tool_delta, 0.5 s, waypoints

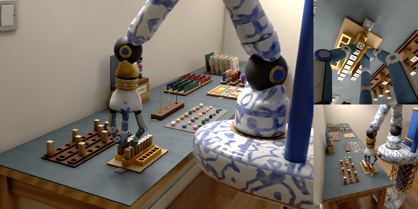R -76 407 1029, -3 100 1, -89 -3 46, 16, tips 0 -29 147, 8 5 146, -9 5 147. Base. Camera 482, 1 28 96, 100 -4 0

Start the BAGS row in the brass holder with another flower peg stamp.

R353630494501500501501t500500500i500500500m500500500 B500500500
